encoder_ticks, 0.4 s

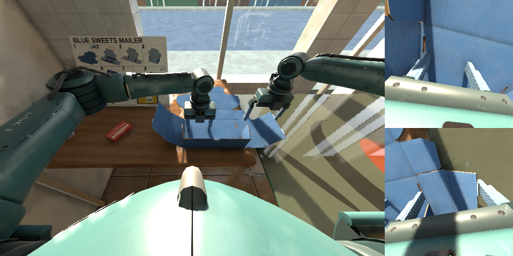R joints 102 54 -108 96 98 -79 41, 483 -277 53, 1 5 -100, 0 -100 -5, 110. L joints 87 8 -95 82 88 -85 73, 461 -27 15, 0 0 -100, -1 -100 0, 74. Torso joints 273. Base. Head 0 49. Camera 106 0 418, 66 0 -75, 0 -100 0
3208,2660,823,3144,3164,1150,2513,110,3038,2142,972,2978,3049,1083,2879,74,273,0,0,2048,2047,2603

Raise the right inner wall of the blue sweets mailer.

3240,2645,891,3134,3259,1114,2523,79,3026,2139,964,2969,3043,1093,2874,74,273,0,0,2048,2047,2603
